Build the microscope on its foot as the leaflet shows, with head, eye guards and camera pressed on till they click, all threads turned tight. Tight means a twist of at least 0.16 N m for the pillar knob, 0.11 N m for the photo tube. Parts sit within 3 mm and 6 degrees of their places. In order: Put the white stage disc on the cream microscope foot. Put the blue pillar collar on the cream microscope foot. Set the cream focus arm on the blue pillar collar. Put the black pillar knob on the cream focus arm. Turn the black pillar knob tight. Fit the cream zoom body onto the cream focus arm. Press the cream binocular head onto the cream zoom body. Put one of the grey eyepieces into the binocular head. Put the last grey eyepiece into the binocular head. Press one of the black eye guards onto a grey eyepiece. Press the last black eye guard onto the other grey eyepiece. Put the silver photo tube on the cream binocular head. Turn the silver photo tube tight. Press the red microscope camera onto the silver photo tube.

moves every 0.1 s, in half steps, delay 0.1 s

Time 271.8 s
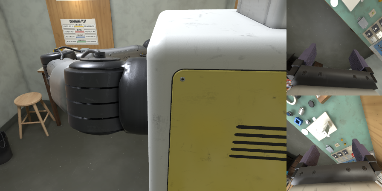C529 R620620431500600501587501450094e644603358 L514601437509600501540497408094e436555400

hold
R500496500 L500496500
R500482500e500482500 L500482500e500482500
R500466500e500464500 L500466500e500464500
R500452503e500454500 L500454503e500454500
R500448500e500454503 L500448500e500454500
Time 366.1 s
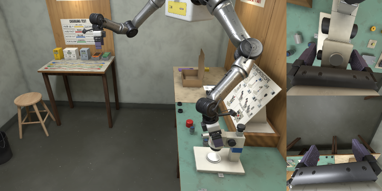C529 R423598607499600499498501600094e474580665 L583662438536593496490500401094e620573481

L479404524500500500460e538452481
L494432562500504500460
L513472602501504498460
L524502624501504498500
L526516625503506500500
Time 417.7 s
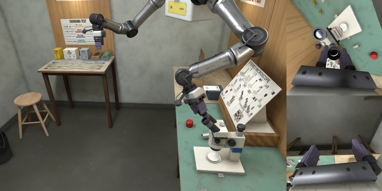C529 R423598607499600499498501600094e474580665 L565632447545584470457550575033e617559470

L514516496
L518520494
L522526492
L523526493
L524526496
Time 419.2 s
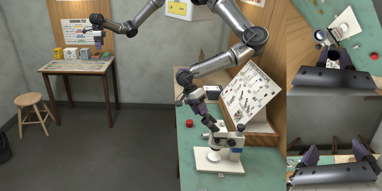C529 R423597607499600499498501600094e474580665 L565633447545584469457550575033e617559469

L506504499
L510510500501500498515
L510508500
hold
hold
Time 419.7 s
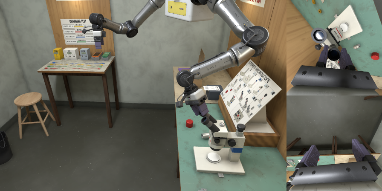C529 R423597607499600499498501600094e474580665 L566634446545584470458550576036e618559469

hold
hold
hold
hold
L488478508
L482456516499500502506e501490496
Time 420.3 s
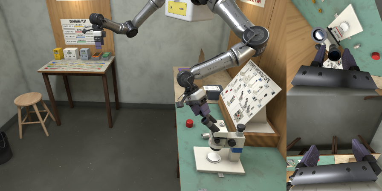C529 R423598607499600499498501600094e474580665 L566634447545584470458550576048e618559469

L493448525500506513500
L513456538500512526500
L534486547500520538500e540370465
L545522553502524545500e515348458
L549542557506526548500
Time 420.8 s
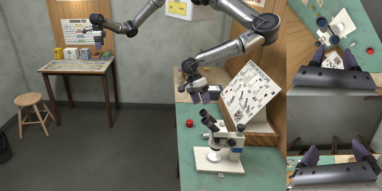C529 R423598607499600499498501600094e474580665 L567624455527590466456543579054e625541465

L549548557510528549500
L549552557514530544500
L544554550513528538500
L541558545511526534500
L538572545512528533500
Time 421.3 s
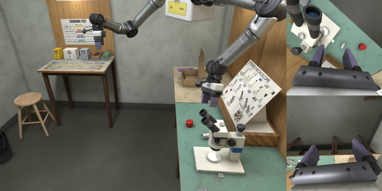C529 R423598607499600499498501600094e474580665 L580637469480594472465519592054e624523460

L535586546512528533500e580586561
L531592538509524527500e591600582
L524588527507518521500e585598595
L512588517504514514500e578610618
L508594512503512510500e562624641
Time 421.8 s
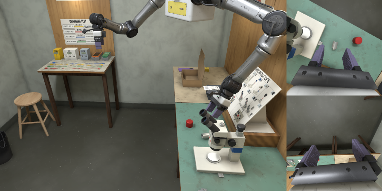C529 R423598607499600499498501600094e474580665 L589660479451587489484503599054e644545478

L507596511502508507500e530628646
L502584507502504504500e497604613
L498566506
L494544501
L493528499
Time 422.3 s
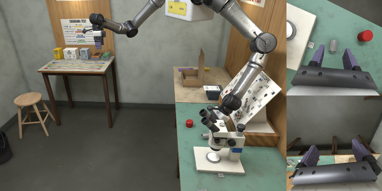C529 R423598607499600499498501600094e474580665 L590683482446584495490500599054e650574509

L494514498
hold
hold
hold
hold
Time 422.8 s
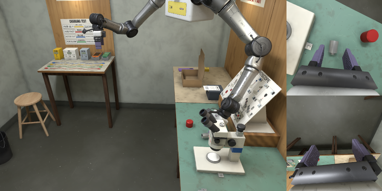C529 R423598607499600499498501600094e474580665 L589687482446584494490500599054e647578511

L496518499
L491534498
L487540500500498500500
L490536500500498500500
L493530499
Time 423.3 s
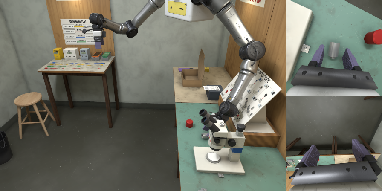C529 R423598607499600499498501600094e474580665 L587693482446584494489500599054e642584515

L494522498
L497512498
L498504499
hold
L500500500500500500460
L500500500500500500460
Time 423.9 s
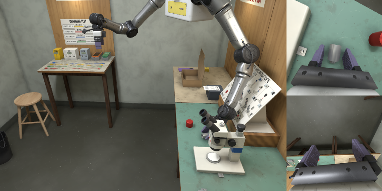C529 R423598607499600499498501600094e474580665 L586697481446584494489500599054e637588517

L500500500500500500460
hold
L500500500500500500460
L500500500500500500460
L500500500500500500466
hold
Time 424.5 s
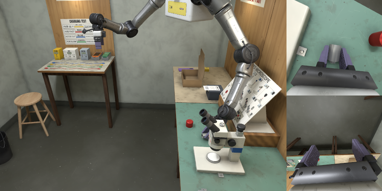C529 R423598607499600499498501600094e474580665 L586697481446584494489500599031e637588517

hold
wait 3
L500472500
L501440498
L504406495
L500386497500498500500
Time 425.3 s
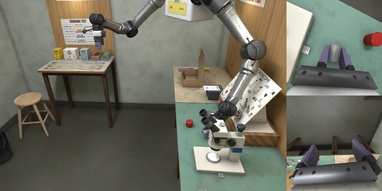C529 R423598607499600499498501600094e474580665 L586689481446584494489500599030e642583513

L498376499500496500500
L498376499501494498500
L500376497502492497500e472360384
L501376493502488494500
L502394491502484494500
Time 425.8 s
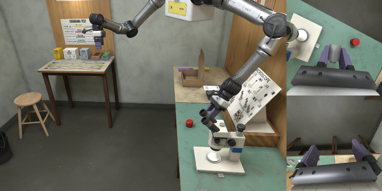C529 R423598607499600499498501600094e474580665 L587655480449585491483500598030e645546479

L499416489502482494500
L498430493502482494500
L494428488503476490500e349416426
Re502498501 L499424476506460482500e372412455
L506434469510448477500e421416481
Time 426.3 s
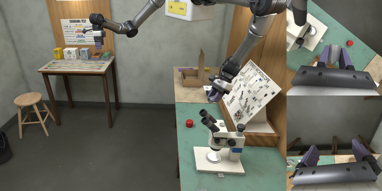C529 R423597607499600499498501600094e474580665 L587633478459590485463499593030e617518457

L509460469513442477500e470438496
L507484472516440480500e489464501
L506496477518442481500
L505500478521442483500
L503502477521442486500
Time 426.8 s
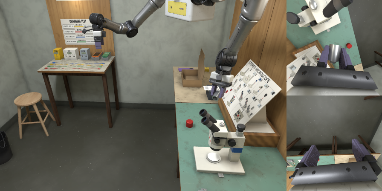C529 R423597607499600499498501600094e474580665 L589625471487598484420499560030e604503455

L505502478524442489500
L502500478525442491500
L501500480525442494500
L501500480527442495500
L501500480527442498500
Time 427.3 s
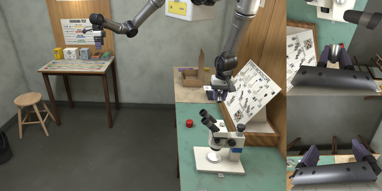C529 R423598607499600499498501600094e474580665 L589626465499600504400499509030e596499454

L499500479526442503500
L498498480525442507500
L498498480525442510500
L496500479524442511500
L495500478523442513500
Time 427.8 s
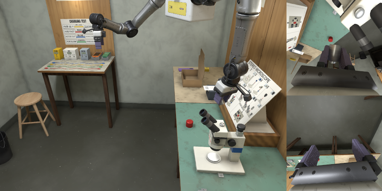C529 R423598607499600499498501600094e474580665 L589625460486596525411499454030e593499454

L494498475520442516500e560518504
L494498475518442519500e575520508
L494498475517442521500e562524508
L493498474513442523500
L494498472511442524500
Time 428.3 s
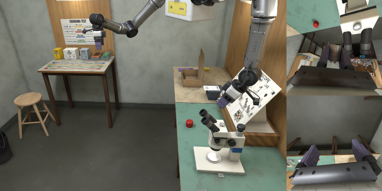C529 R423598607499600499498501600094e474580665 L587625453455586526449499414030e607504455

L495498471509442525500
L495498468506442525500
L495498468502442527500
L498500468499440527500
L498504468497440526500
